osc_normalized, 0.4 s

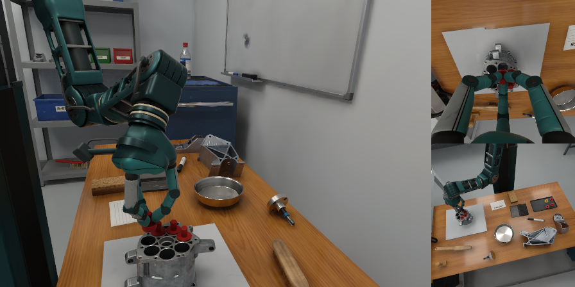R 297 -337 157, 0 1 -100, 45 89 0, 6, tips 0 -11 151, 9 5 151, -10 6 151. Base. Camera 332 -762 427, 18 93 -31, 98 -17 3

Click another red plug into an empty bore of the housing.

[-0.004, -0.002, -0.015, 0.000, 0.000, 0.000, 0.68, 0.000, 0.000, 0.000, 0.000, 0.000, 0.000, 0.000, 0.000, 0.000, 0.000, 0.000, 0.000]
